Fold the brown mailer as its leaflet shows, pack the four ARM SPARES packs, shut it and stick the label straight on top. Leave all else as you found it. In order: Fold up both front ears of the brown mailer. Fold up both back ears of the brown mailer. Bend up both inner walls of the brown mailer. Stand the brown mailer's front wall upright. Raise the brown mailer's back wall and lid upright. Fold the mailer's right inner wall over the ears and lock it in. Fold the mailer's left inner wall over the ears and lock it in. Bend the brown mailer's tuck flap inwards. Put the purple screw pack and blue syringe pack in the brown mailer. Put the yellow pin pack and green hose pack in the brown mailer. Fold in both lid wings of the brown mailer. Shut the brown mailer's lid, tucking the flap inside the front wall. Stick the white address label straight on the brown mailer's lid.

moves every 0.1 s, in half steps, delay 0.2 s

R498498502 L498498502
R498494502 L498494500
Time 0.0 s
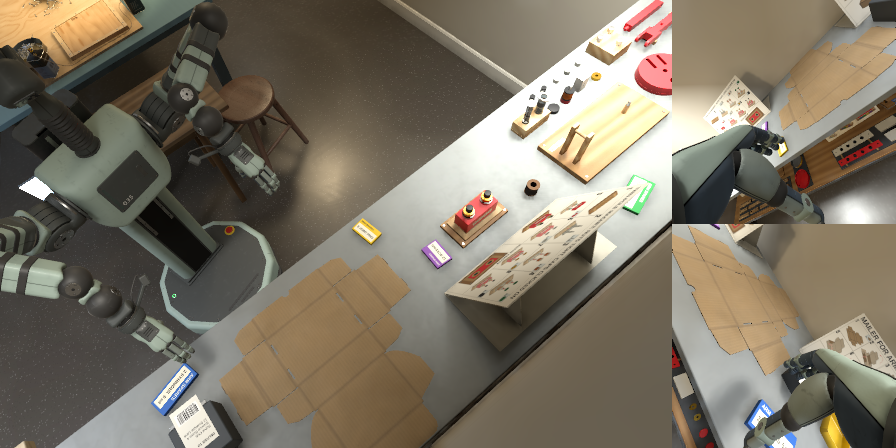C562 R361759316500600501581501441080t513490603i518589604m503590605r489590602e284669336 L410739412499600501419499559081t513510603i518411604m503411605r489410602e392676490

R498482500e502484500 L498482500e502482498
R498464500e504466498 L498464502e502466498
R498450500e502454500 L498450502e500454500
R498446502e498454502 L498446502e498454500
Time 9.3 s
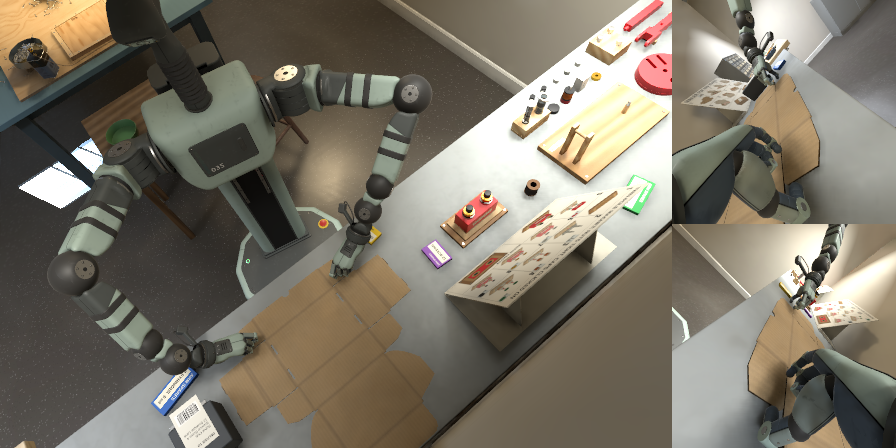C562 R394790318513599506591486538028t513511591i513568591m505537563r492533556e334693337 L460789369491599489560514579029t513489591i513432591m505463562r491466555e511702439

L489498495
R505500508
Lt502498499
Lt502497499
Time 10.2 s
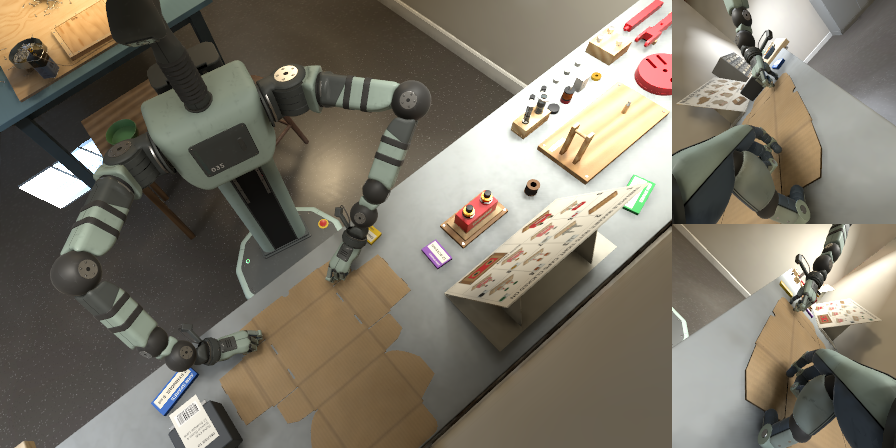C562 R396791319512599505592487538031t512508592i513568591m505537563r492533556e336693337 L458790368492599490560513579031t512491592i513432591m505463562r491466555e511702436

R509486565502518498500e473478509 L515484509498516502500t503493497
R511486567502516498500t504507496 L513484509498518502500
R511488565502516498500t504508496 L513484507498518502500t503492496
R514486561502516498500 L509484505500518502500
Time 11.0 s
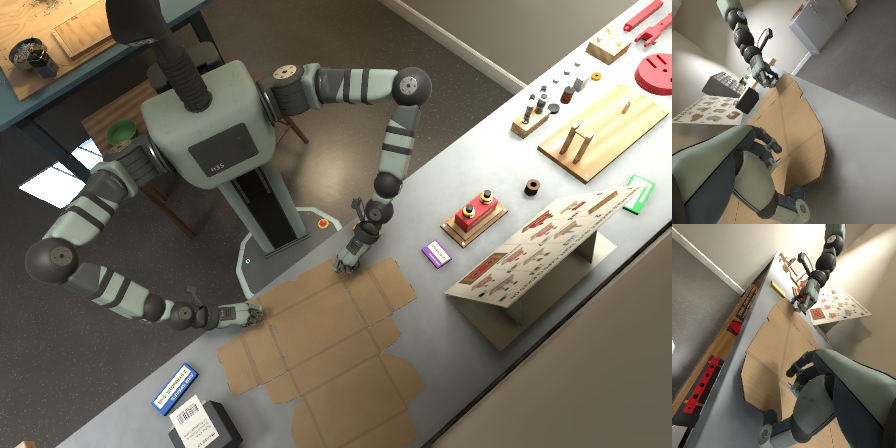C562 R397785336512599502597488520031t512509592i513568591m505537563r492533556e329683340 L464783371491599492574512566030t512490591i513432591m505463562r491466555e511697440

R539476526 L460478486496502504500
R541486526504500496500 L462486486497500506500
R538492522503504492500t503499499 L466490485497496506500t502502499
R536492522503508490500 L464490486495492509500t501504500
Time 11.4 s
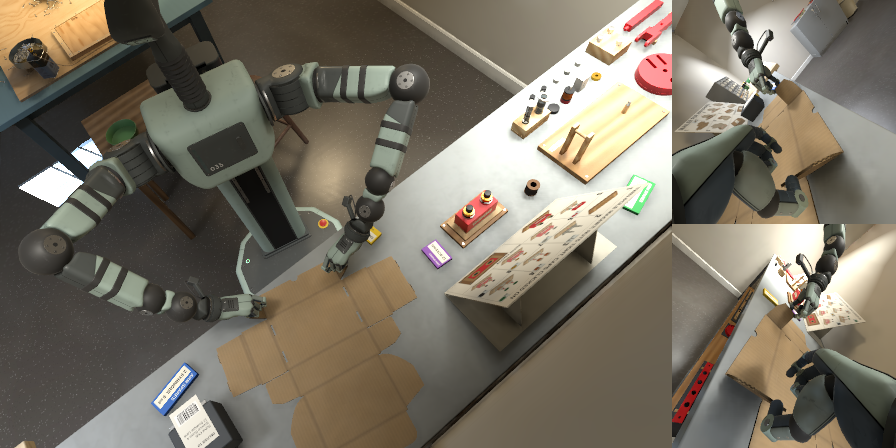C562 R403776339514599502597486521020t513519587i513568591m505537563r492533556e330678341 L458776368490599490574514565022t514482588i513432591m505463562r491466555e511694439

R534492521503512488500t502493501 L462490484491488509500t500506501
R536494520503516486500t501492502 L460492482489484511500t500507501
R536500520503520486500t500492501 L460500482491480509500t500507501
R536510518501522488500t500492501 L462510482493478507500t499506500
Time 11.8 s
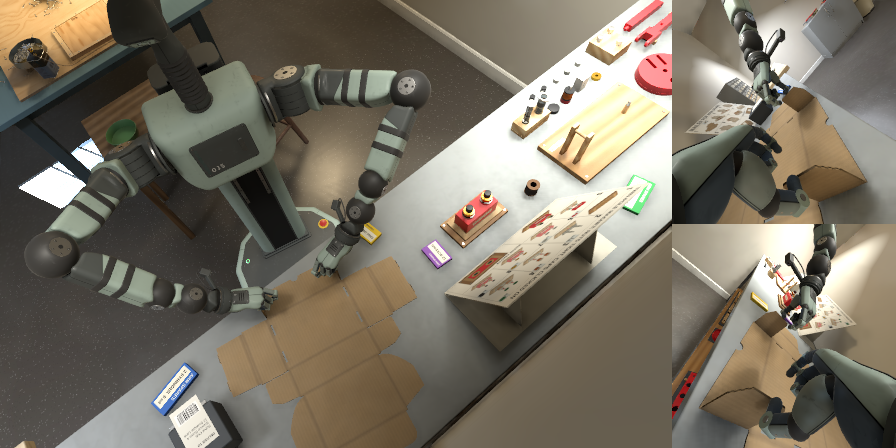C562 R411774343521598503597479515022t515518588i513568591m505537563r492533556e332679341 L451773363485598485569521569024t515484589i513432591m505463562r491466555e510695437

R536524516501528490500t499493500 L466522479492474505500t499505500
R535532512499532492500 L468530479492468505500
R529538511500532496500 L474538485496468502500t499502499
R523540508500530498500t499498499 L481540488498470502500
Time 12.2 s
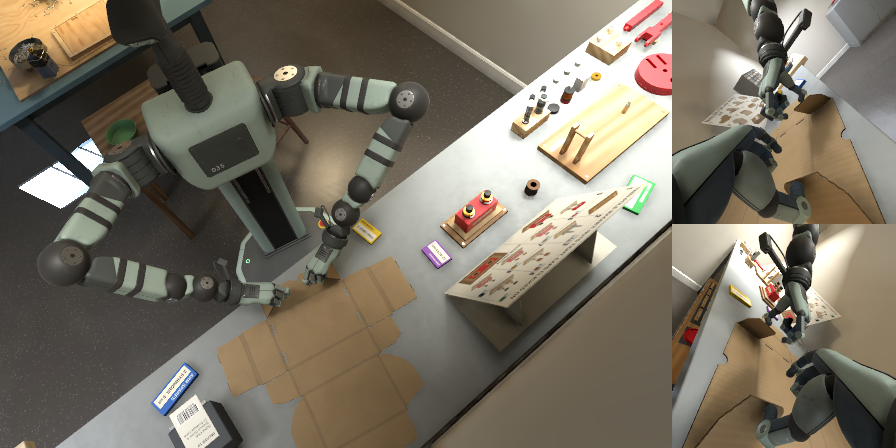C562 R419777346528596499596472497029t514510591i513568591m505537563r492533556e335685339 L444776359484596477555528579030t514490591i513432591m505463562r491466555e509700432

R514540503500530498500 L489540491496470502500
R506536499498526496500 L495536494496472500500e491550487
R502522500498518496500t499500498e504540496 L498524500498482500500e493534493
R498504502500504498500 L500504502500496500500t500500499e498508498
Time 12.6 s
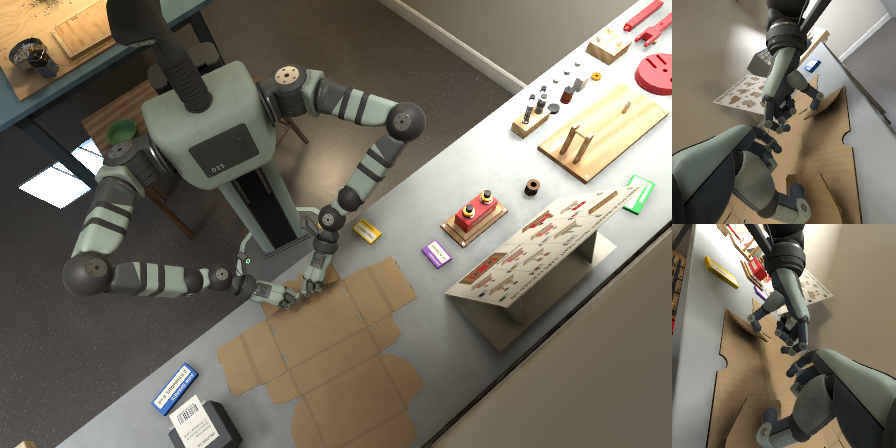C562 R423786346528596493593471476030t513509591i513568591m505537563r492533556e342694336 L441784356488595472536530588030t513490591i513432591m505463562r491466555e507708425

R488474499500482504500 L505474508504520498500
R478450496501462510500 L516448515508538495500
R459444490502452516500t500499499 L533442527511546493500
R446446487502452516500t500500499 L546446536513548491500t500500499
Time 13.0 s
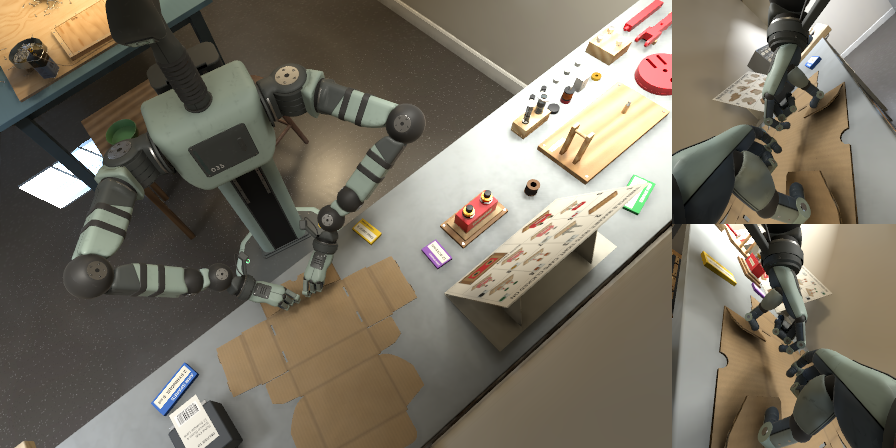C562 R422784346528596493594471480029t512510590i513568591m505537563r492533556e341696336 L442783356488596474540529587029t513490591i513432591m505463562r491466555e507709425

R446442485500454518500t501500500 L544444534515548488500t500499500
R454440483500458518500 L541440524515542488500
R475462450499474512500 L555460488509526491500
R493488412501490506500 L574486452e492492483
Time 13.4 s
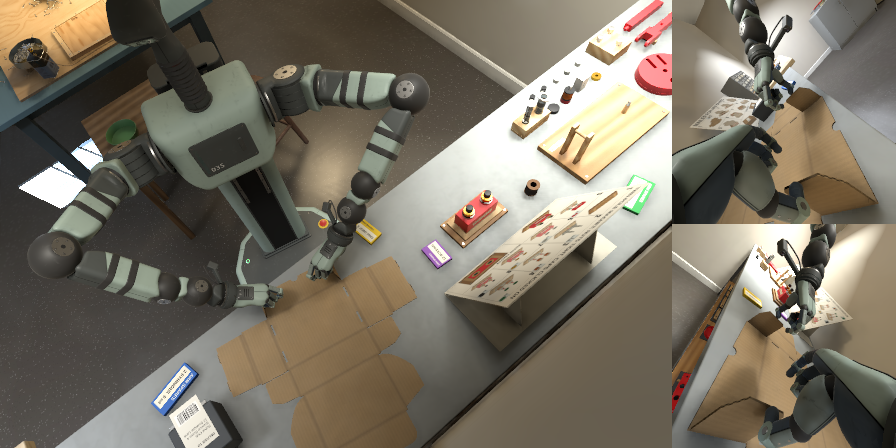C562 R412772343518598502598482512028t513511590i513568591m505537563r492533556e333679340 L450772363488598487568518571029t513489590i513432591m505463562r491466555e509695434

R505506391 L583506431502502500500e491510467
R509514387 L583516425e488514457
R509524393 L579526428e482522445
R512534398 L573534430e478534438
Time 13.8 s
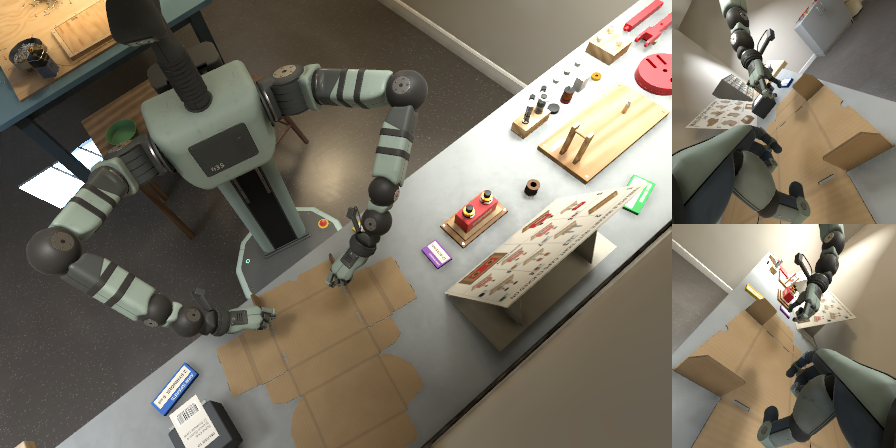C562 R411770325513599503597486520029t513511591i513568591m505537563r492533556e335676341 L465769353489599491574514566028t513489591i513432591m505463562r491466555e508691432

R512542402 L570542433
R514544404 L568544433
R513540414 L560542440
R511534427 L551536447
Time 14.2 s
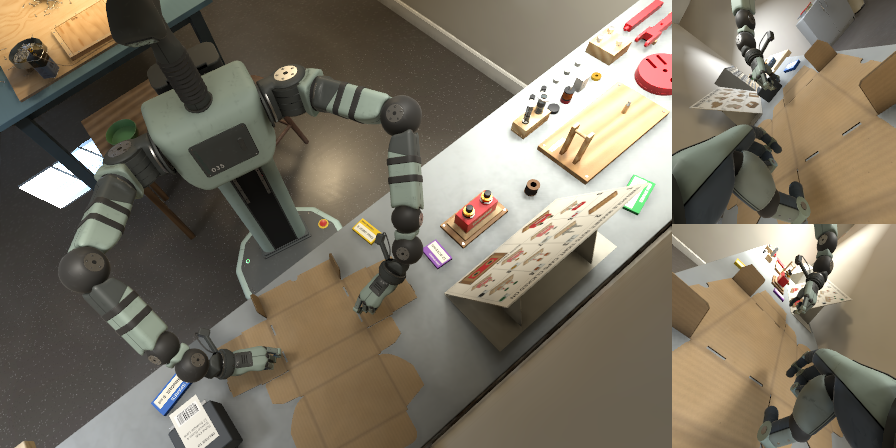C562 R413778304513599504597486520029t513511591i513568591m505537563r492533556e343689337 L481777338489599491574514566028t513489591i513432591m505463562r491466555e504697420

R508528439 L544530457
R503516466 L526516475
R499504490
hold
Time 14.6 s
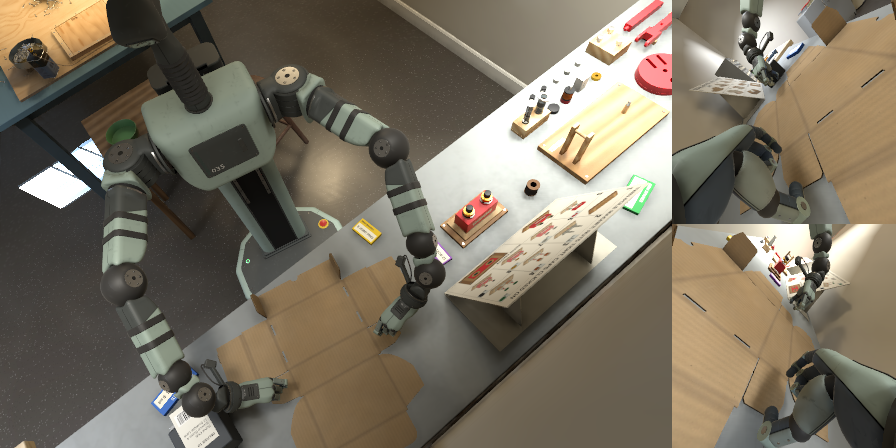C562 R416786289513599504597486520029t513511591i513568591m505537563r492533556e352708336 L492785327490599491574514566028t513489591i513432591m505463562r491466555e496707408

hold
R498498502 L498498504500500500500
hold
R500508504 L498508502
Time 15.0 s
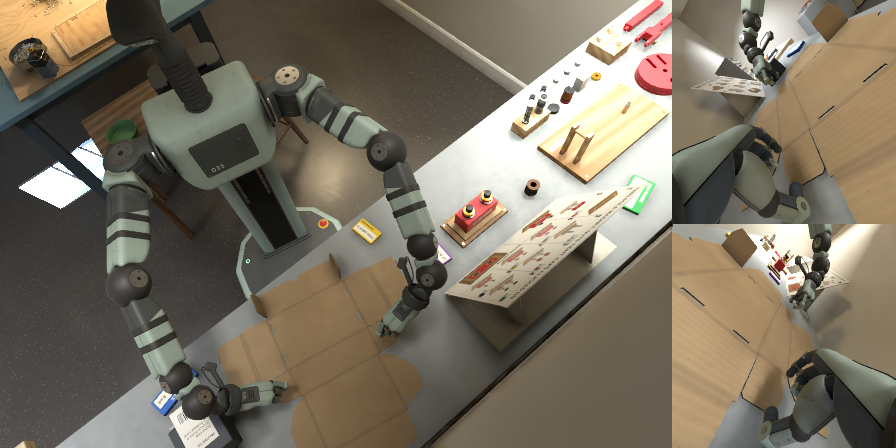C562 R416786288513599503597486520029t513511591i513568591m505537563r492533556e354711336 L492785327490599491574514566028t513489591i513432591m505463562r491466555e495709407

R501524506 L496522502
R503530508 L494530501
R507526507 L490526499
R511514509500500498500 L485514495
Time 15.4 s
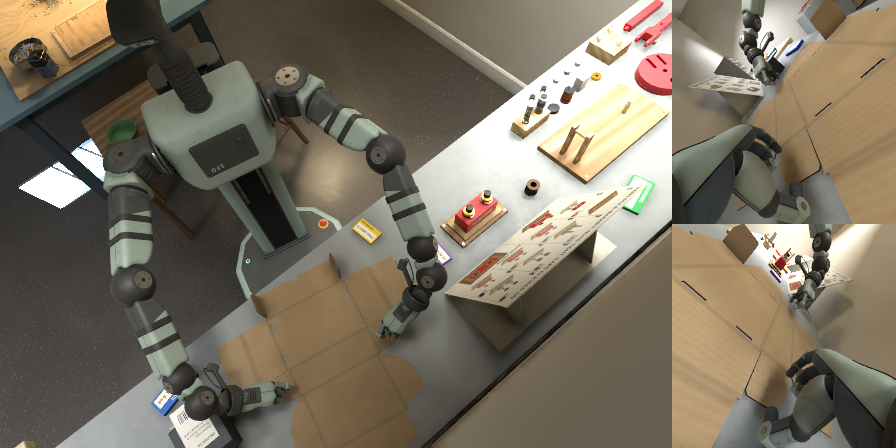C562 R416789288513599503597487520029t513511591i513568591m505537563r492533556e355714337 L492788327490599491574514566028t513489591i513432591m505463562r491466555e494711406

R513506513 L481504496
R512500515 L483498496
Rt500501500
R507502509500500500500 Lt501499500
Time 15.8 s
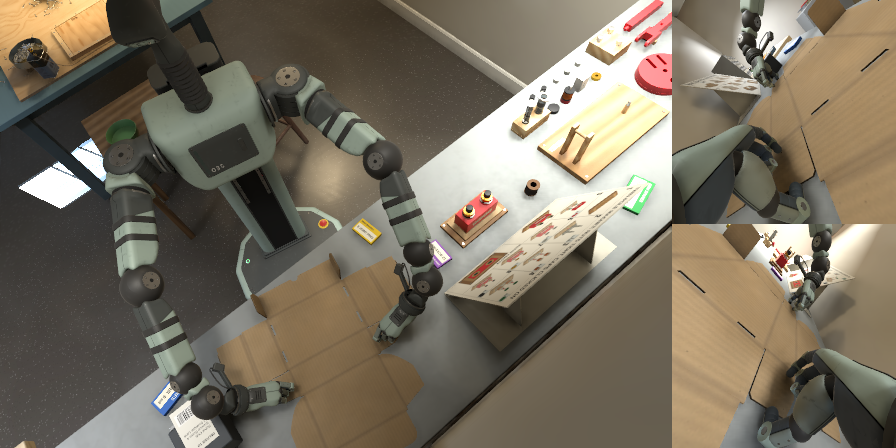C562 R418792289514599503597486520029t513510591i513568591m505537563r492533556e357718338 L490791326490599491574514566029t512489591i513432591m505463562r491466555e492714405

Lt501499499
R505502510 Lt501498499
Rt501503499
hold
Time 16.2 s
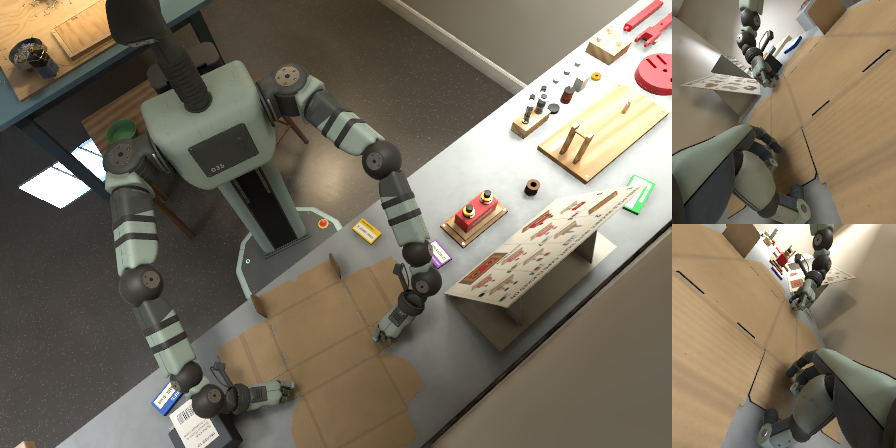C562 R418792289513599502597487520030t512509591i513568591m505537563r492533556e357717338 L489791326490599491574513566030t512490591i513432591m505463562r491466555e492714404

Rt502504499
R507496511 L490494499t501497499
R511488513 L486486497
R513478513 L481476496
R516468515 L478468496t502496498
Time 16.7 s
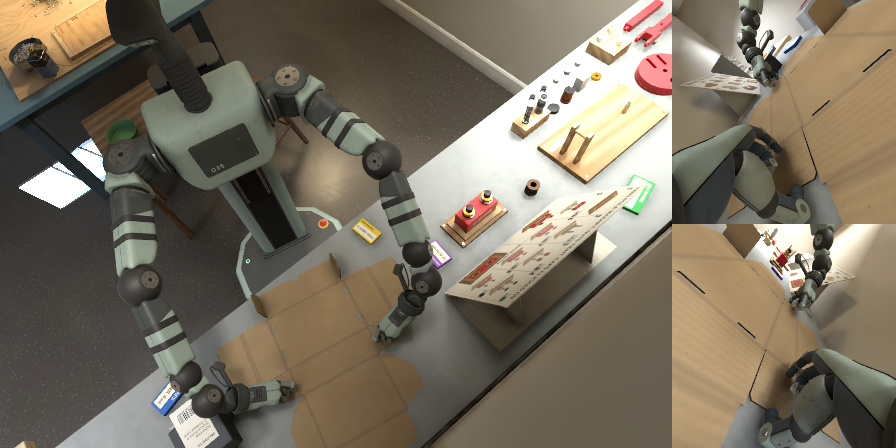C562 R418791289513599502597487520029t512510591i513568591m505537563r492533556e357717338 L489790325490599491574513566031t512491591i513432591m505463562r491466555e492714404

R518464516t503505497 L475464494t502495498
R520464518t503506497 L473466493t503494497
R524468520 L469468491t503493497
R528470521t503506497 L465470490500502502500
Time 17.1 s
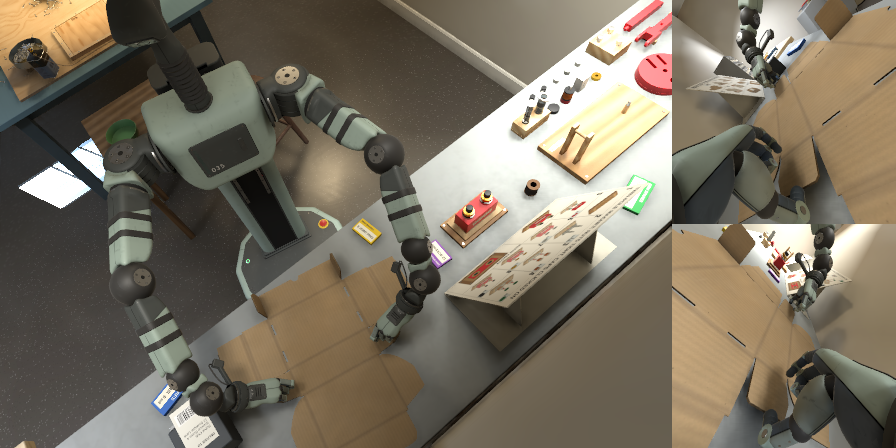C562 R420785290513599502597487519031t512509592i513568591m505537563r492533556e356711337 L488784325491599491573513567032t512492592i513432591m505463562r491466555e494709405

R535474525t503506497 L460474486t503494497
R537480526504500496500 L458480484498502504500
R537486524503502494500 L458486484497498506500
R536490522503506492500t503499500 L460490484495494509500
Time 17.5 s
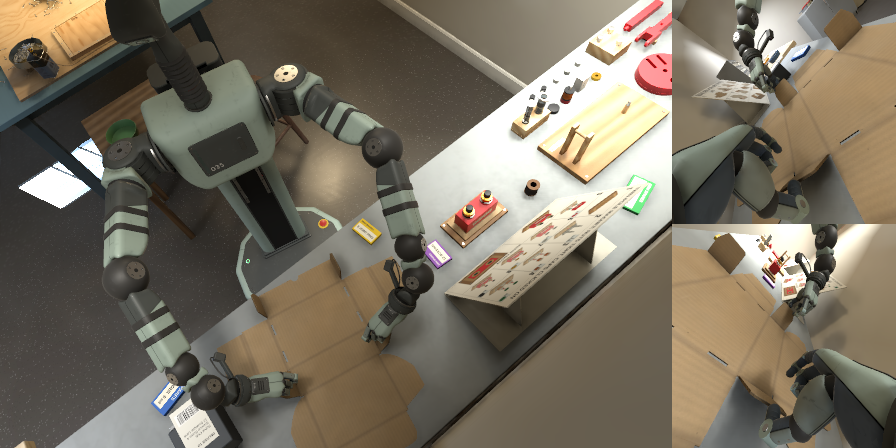C562 R424777292514599502597486520025t513515589i513568591m505537563r492533556e356704336 L483776322491599491574513566026t513486589i513432591m505463562r491466555e493704405

R538492522503508490500t502497501 L462492484493490509500t502503500
R539494524503512488500t502495501e490504499 L462492484491488511500t501504501
R539498524503516486500t501495501e492508499 L462496484491484511500t500505501e505524508
R536506522501520488500t500495501e498512498 L462504482491478509500t500505501e504528504
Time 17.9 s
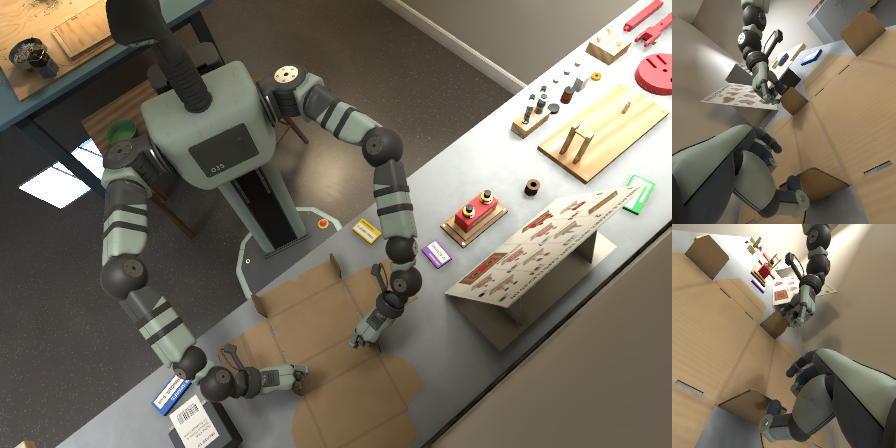C562 R432774296520598503597480515023t514516589i513568591m505537563r492533556e357701337 L476774318486598486570520568024t515484589i513432591m505463562r491466555e493702405

R538514518501526490500t500496500e506512501 L464516482493474507500t500504500
R538524516501530492500t499497500 L466528481492470505500t499504500
R533534513499532494500 L472534483494468503500
R527538509498530496500 L478538486498468500500
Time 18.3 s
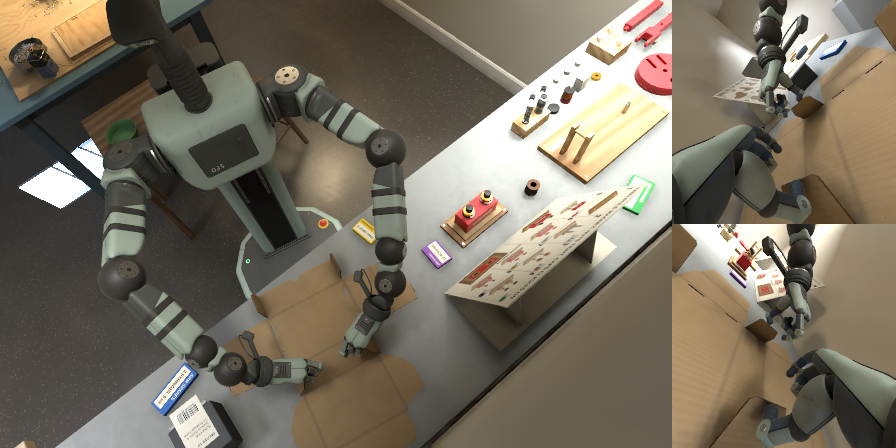C562 R441777299528596500596472499028t515511590i513568591m505537563r492533556e356702336 L468776314483596478557527577029t514489590i513432591m505463562r491466555e495706406

R517542504498530498500t499499499 L485540489498470500500
R508540501500530496500 L491540493496472500500
R504530502500524496500t499499499 L496530498496478502500t499500499
R502516502 L498516500
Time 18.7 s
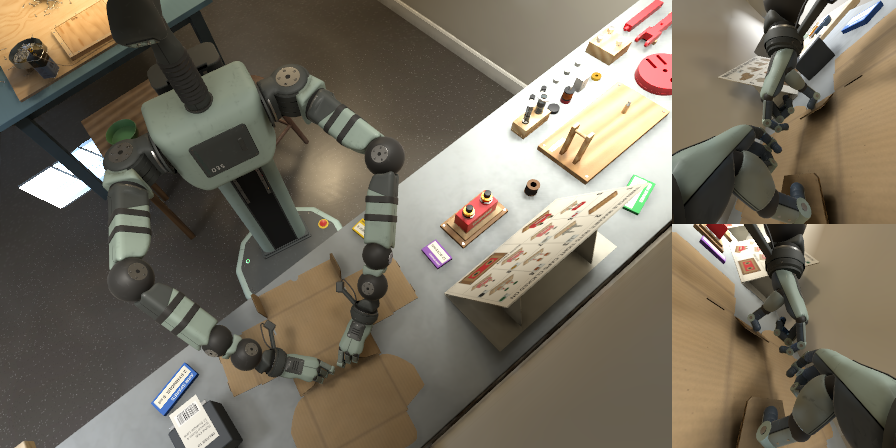C562 R446785300529595493593470479029t514510591i513568591m505537563r492533556e358705337 L464784310488596473538529587030t513490591i513432591m505463562r491466555e493712406

R494488501500492502500 L504488504502508498500
R482460500501470510500t499500499 L511460511508528495500
R467442493501456514500 L524442522511542493500
R451442489501452514500 L539444532513548493500
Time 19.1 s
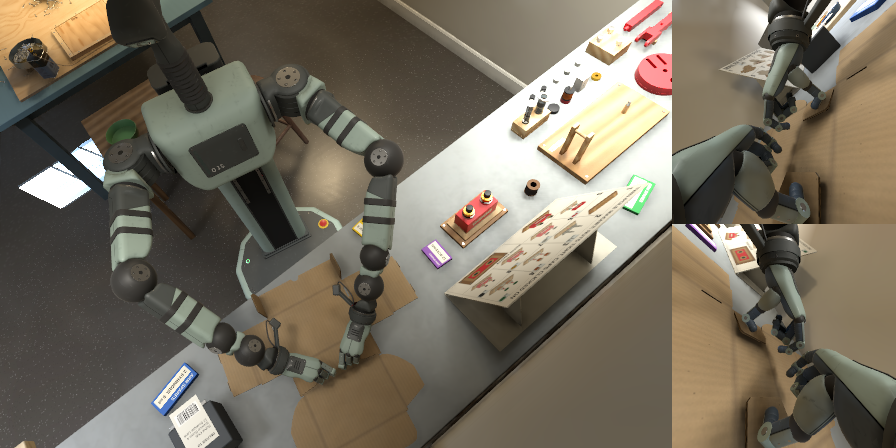C562 R446786300529595493592470476029t513510591i513568591m505537563r492533556e358708337 L465785310489596473537529588029t513489590i513432591m505463562r491466555e493714405

R444444486500454516500t501500500 L544444536513548491500t501500500
R448438487498454518500 L537438532513546489500
R445446496499462514500 L536446541511538489500
R426472501499478508500 L546470560507522493500
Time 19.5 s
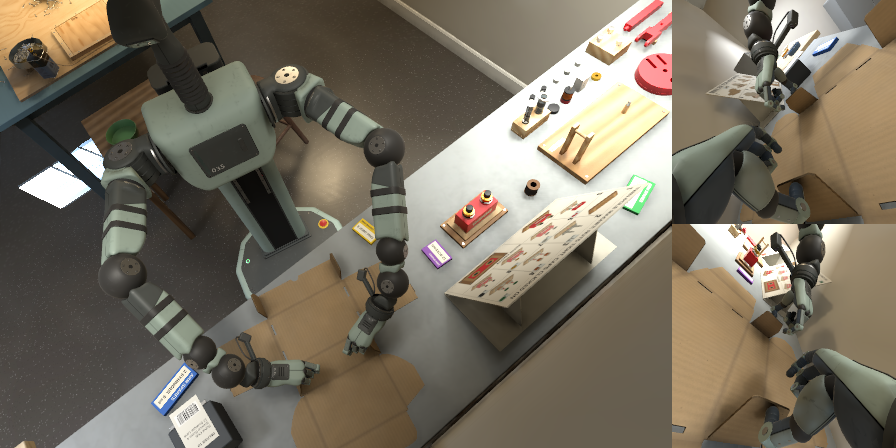C562 R436775297519598501598481508028t512511590i513568591m505537563r492533556e357699337 L473774316488598486565519573029t513489591i513432591m505463562r491466555e494704405

R408492503500488504500 L554492577504512498500
R402498504500492502500 L556498581502508498500
R402498506500492502500 L556498581502508498500e535494551
R402500504500492502500 L556498579502508498500
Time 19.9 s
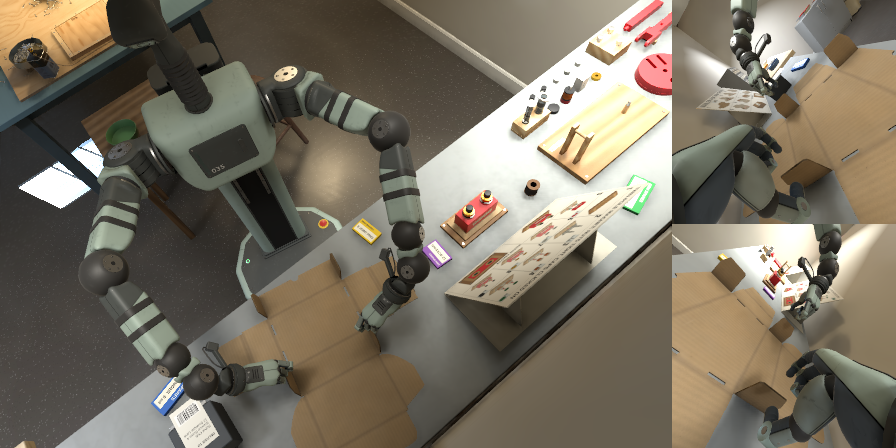C562 R420769297513599503596486524028t513511591i513568591m505537563r492533556e351693337 L483768329490599492577513563029t513489591i513432591m505463562r491466555e497695410

R424500504500494502500 L542500562500506500500
R462500502 L521500532
hold
hold
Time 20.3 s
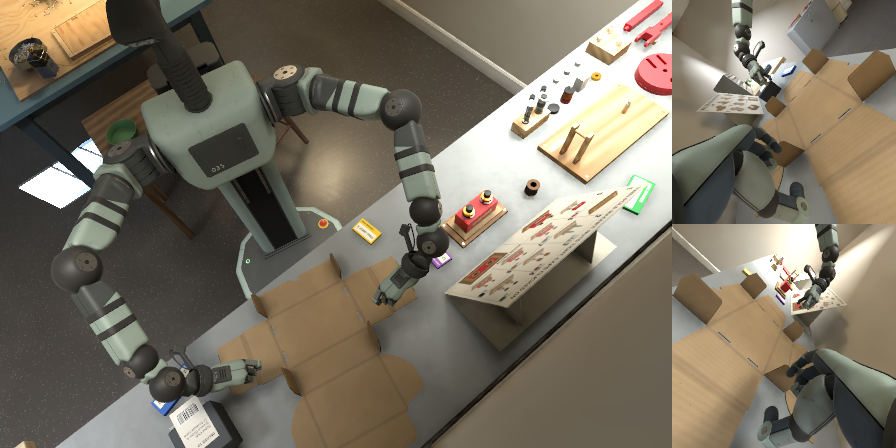C562 R403769298512599503595487528028t513511591i513568591m505537563r492533556e339688337 L492768343490599492579513559029t513489591i513432591m505463562r491466555e504693421

R500500502
hold
hold
R497496506 L497496506
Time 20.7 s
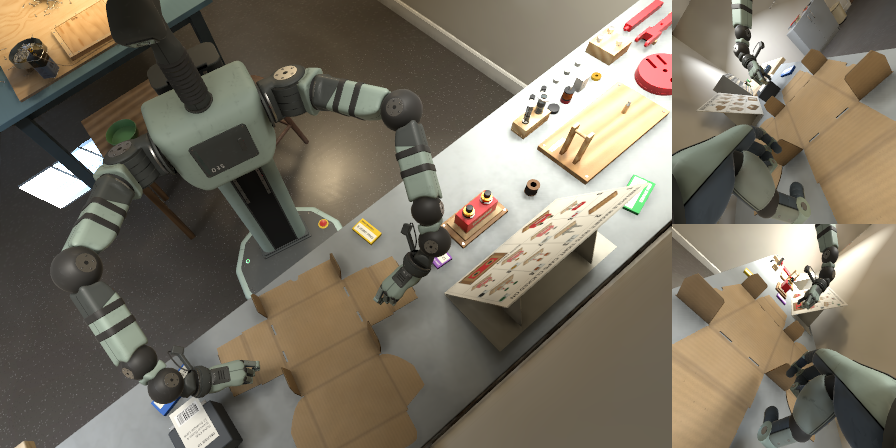C562 R403770297512599504595488528028t513511591i513568591m505537563r492533556e339688337 L493768343490599492580512559029t513489591i513432591m505463562r491466555e504693422

hold
hold
hold
R473522509504498500500t500502500i500498500 L509520527504502502500t500498500i500502500
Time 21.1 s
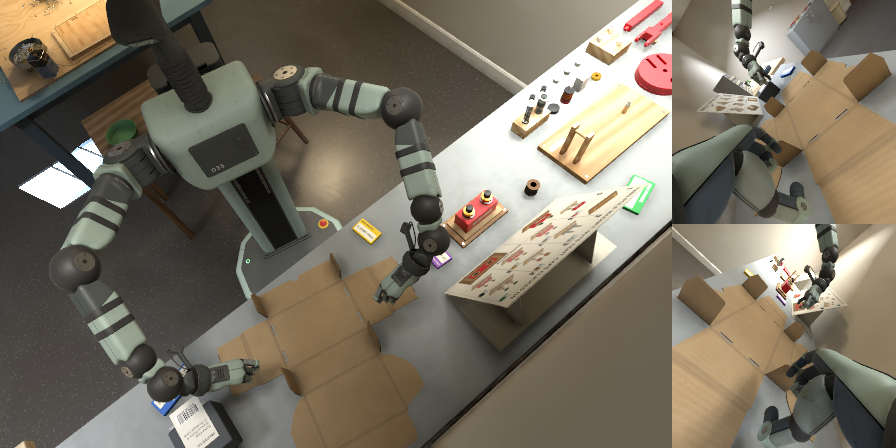C562 R402769298512599503595488528028t513511591i513568591m505537563r492533556e338688337 L493768343490599492580513559029t513489591i513432591m505463562r491466555e505693422

R447544517508498501500t500505500i500495500 L519542552507502505500t500495500i500505500
R432556521510498503500i501495500 L525554568509502507500t500495500
R434552521510498501500t501504500i501495500 L525554568509502509500i501505500
R432554521512498501500i501495500 L525554568509502509500t501497500i501505500
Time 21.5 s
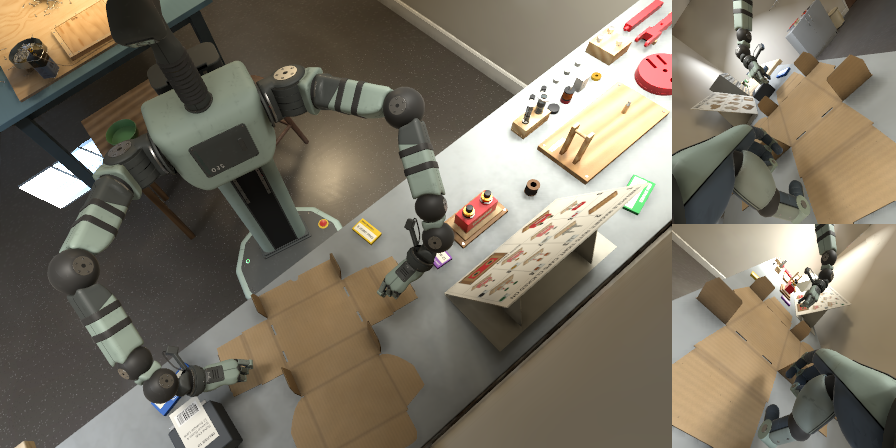C562 R396775300511599507595487528024t513514591i513564591m505537563r492533556e336690337 L495774350488599496580513559025t513486591i513435591m505463562r491466555e506694424

R436550519510500501500i500496500 L522550560507500507500i501505500
R459530512506500501500t500501500 L514532539504500504500i500503500
R484510506t500503500 Lt500498500
Rt500501500
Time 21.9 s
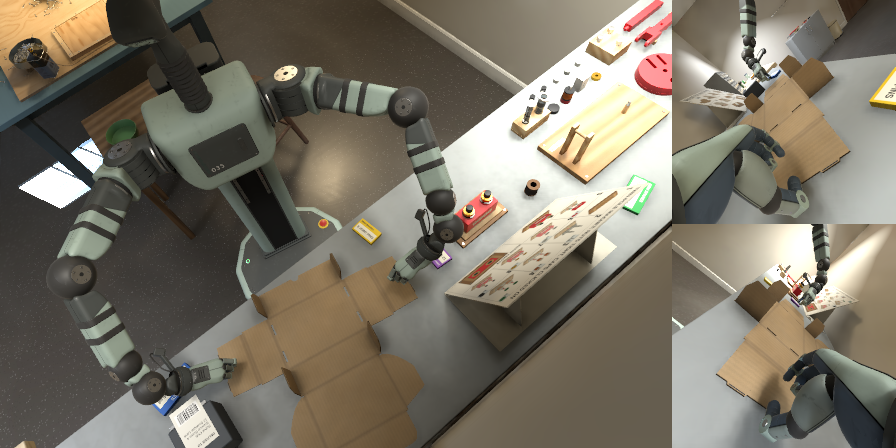C562 R382786304510598515595486528018t514517591i514559591m505537563r492533556e330697337 L500785363482598501579514559018t514483591i514441591m505463562r491466555e508700429

Rt500504499i501495499m500500499r500500499 Lt500497499i501504499m500500499
Rt500501500i500499500 Lt500499500i500500501m500501500
Rt500502500i500498500 Lt500499500i500501500
R500498502i499502501 L500498502i499498500m500500501
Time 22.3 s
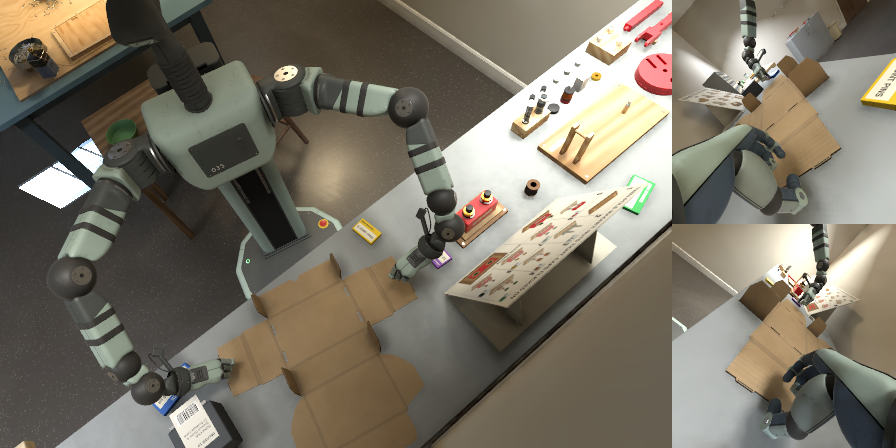C562 R382786304510598515595486528014t514520590i515556591m505537562r492534555e329698337 L500785364482598502579514559014t514480590i515444591m505463562r491466555e509701430

Rm500500501 Li500499500
Ri500502500
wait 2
R502514500502500500500 L500514498500500502500
R506528499504500502500 L499530494502502502500
R510530503 L495532494
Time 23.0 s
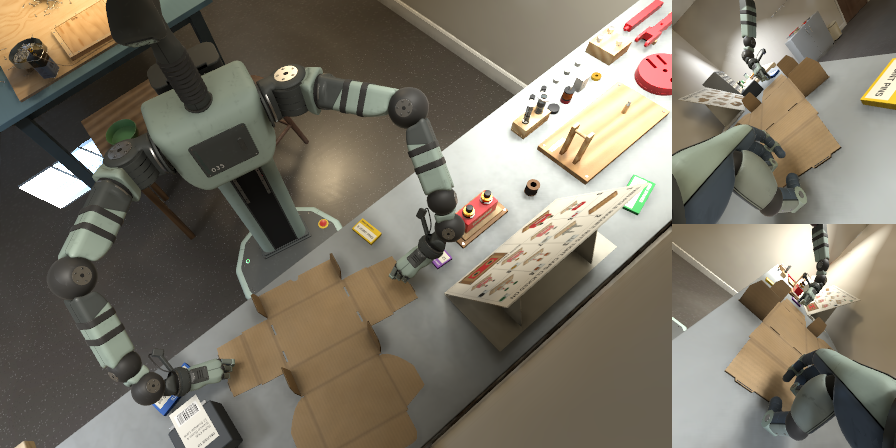C562 R382786304510598515595486528014t514521590i514558591m505537563r492533555e330698337 L500785363482598502579514559014t514479590i514442592m505463563r491466555e509701430

R513520507 L489520493
R515508511 L483508496
R515502513 L481500496
L488498497
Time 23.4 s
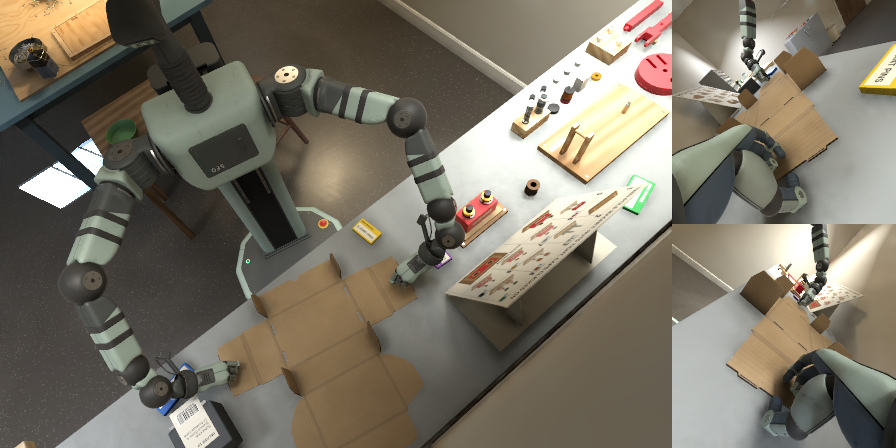C562 R384792304509598517595486528014t514521590i514558591m505537563r492533555e332703336 L500791362481598503580514559014t514479590i514442592m505463563r491466555e507705426

hold
R505502506 L494500499500500502500
Rt501501500 Lt501498499
R505500506 Lt501497499
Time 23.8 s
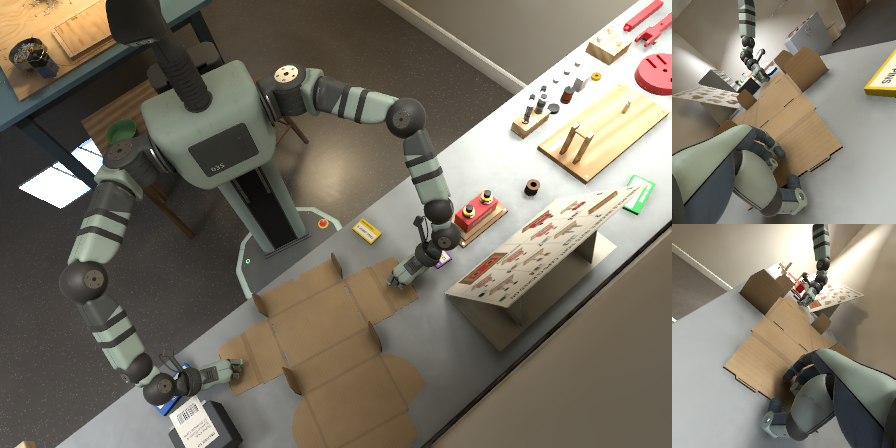C562 R385792305509598517595487528015t514520591i514558591m505537563r492533555e333703336 L498791361481598503580513559016t514481591i514442592m505463563r491466555e507705425

R509492507 L490492497
R513482511 L485480495
R513472511t501503499e492484501 L483470496498500498500t501495498
R515466513496500496500e488476503 L483464496496500498500
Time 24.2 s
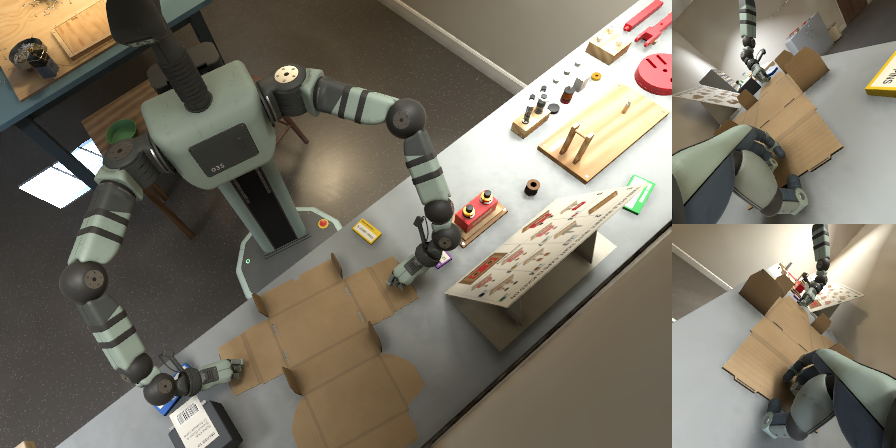C562 R386791305509598517595487528016t514519591i514558591m505537563r492533555e333703336 L498791361481598503580514559017t514482591i514442592m505463563r491466555e507705426

R518464514491500495500t502507496e494468505 L479462494492500497500t501492497
R520464516489500495500e498464504 L477464492489500495500t501492496
R526464517489500495500t502510495 L473466491487500495500t501491496
R528468519491500491500t502510495 L469468489488498497500t501490496
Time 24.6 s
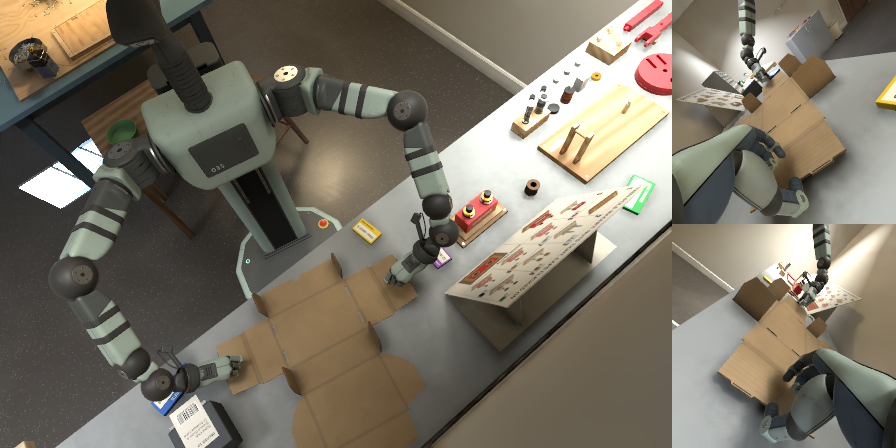C562 R387786305510599514595486528019t513515593i514558591m505537563r492533555e331697337 L497784360483598501579514559019t514484592i514442592m505463563r491466555e508700428

R532472521494500482500t502511496 L467472487484498504500t501490496
R534478521498500476500t502510497 L466478485479500512500t502490497
R532484519505502467500t502508499 L468484485476500525500
R530488519510500461500 L469486487475500533500t501495500
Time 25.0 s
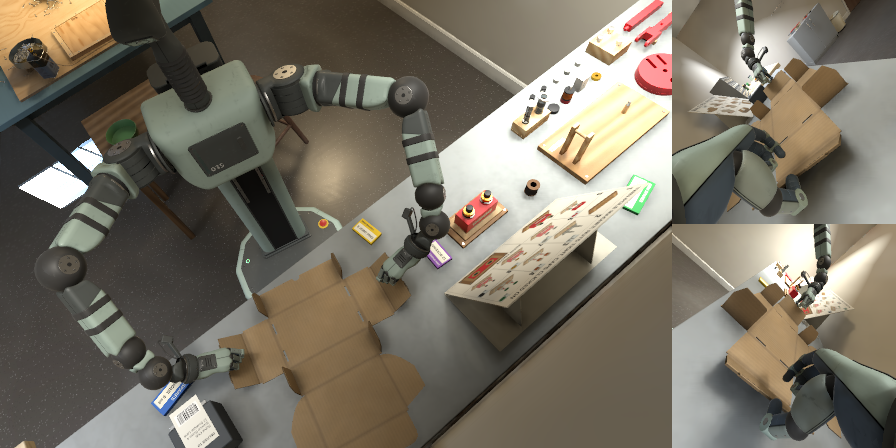C562 R392778307516598507594482528015t514519588i514558591m505537563r492533555e328690338 L492777358485598491579517559015t514480588i514442592m505463563r491466555e509696433

R526494515514500458500t501502502 L471492489474500537500t500498502
R524496516512500461500t500499503 L473494491475500535500t499501503
R513498511507500473500t499497503 L483498496484500522500t499503503
R503500506503500488500t499495504 Lt499505503
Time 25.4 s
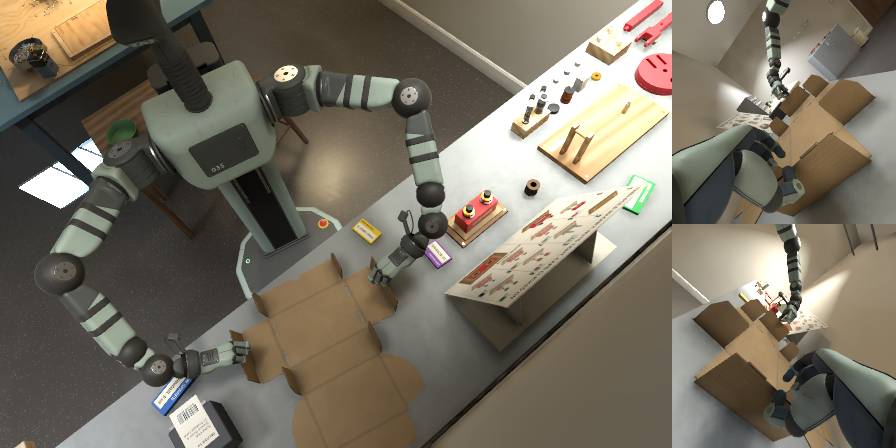C562 R399775311540591512587458526007t516528586i514558591m505537563r492533555e323699338 L485773354466591475573542554007t516472587i514442592m505463563r491466555e511704438

Rt499494504 Lt499506503
Rt499493504 Lt498507504
Rt498492504 Lt498508504
Rt498492504 Lt499508504
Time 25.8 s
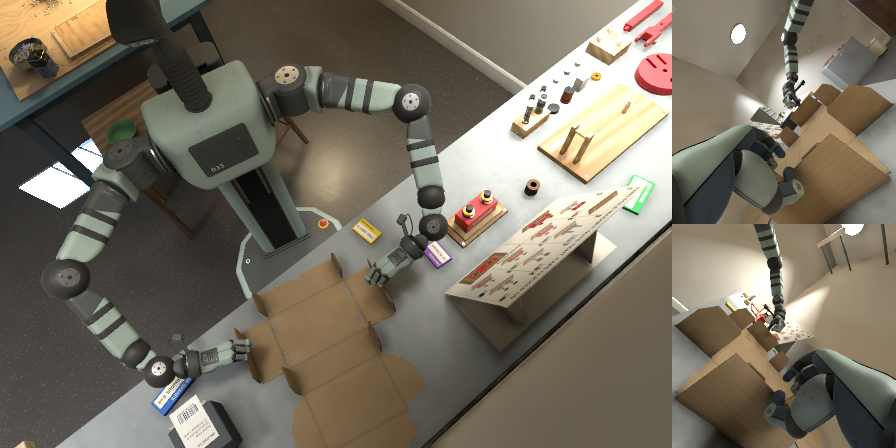C562 R401773312551585515581447524008t515527588i514558591m505537563r492533555e321705339 L483772353458585469569553550008t515473588i514442592m505463563r491466555e511709439

Rt499495502 Lt499506502
R500498504 L498498502498500500500
Rt500499500 Lt500501500
Rt500501500 Lt500499499
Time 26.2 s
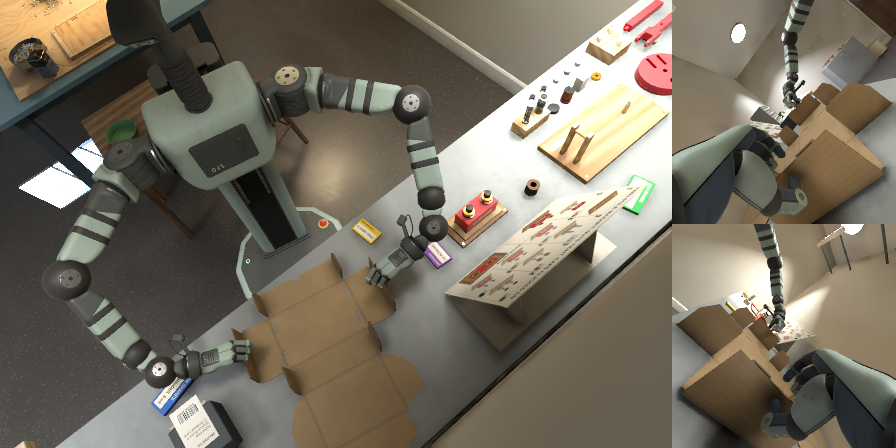C562 R401774312551585515581447524017t513518592i514558591m505537563r492533555e321705339 L483773353457585469569553550017t513482592i514442592m505463563r491466555e511709438

Lt501498499
Rt501503499 Lt501497499
Rt501502499 Lt501498499
R501502506495488513500i500496500 L496502502507512489500t500499499i500504500
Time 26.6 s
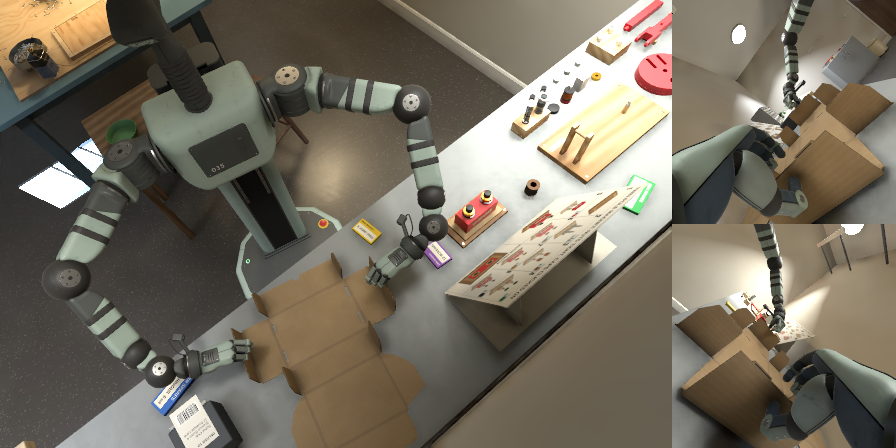C562 R401774312551585515581447524018t513517592i514558591m505537563r492533555e321705339 L483773353457585469568553550017t513483592i514442592m505463563r491466555e511709439

R499504512487470531500t500501499i500495500 L496506504517532470500i500505500
R501506510482470544500 L496508502524532457500i500505500
R503512506479484548500i500495500 L498512500527518453500i501505500e474434438
R503514506477496549500i500495500 L496514502525504453500i501505500e473442450
